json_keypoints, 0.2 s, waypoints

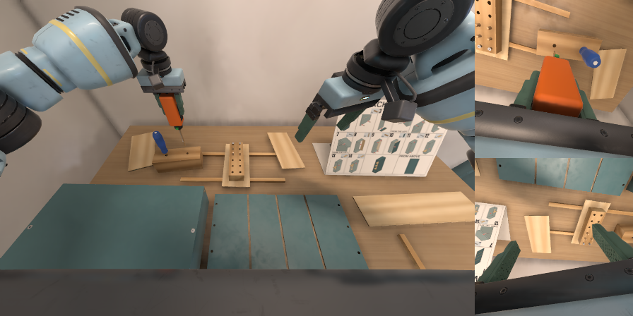R 468 -196 327, 16 6 -99, -35 94 0, 110. L 633 209 270, 3 1 -100, -4 100 1, 42. Base. Head 0 50. Camera 183 0 565, 64 0 -77, 0 -100 0
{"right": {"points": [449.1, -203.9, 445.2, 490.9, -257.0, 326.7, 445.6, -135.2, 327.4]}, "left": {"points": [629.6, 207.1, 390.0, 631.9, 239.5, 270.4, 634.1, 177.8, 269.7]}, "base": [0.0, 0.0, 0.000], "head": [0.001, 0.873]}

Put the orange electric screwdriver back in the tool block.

{"right": {"points": [448.9, -204.1, 445.2, 490.7, -257.2, 326.7, 445.4, -135.4, 327.3]}, "left": {"points": [627.1, 205.9, 380.4, 629.4, 233.2, 260.8, 631.3, 181.6, 260.2]}}
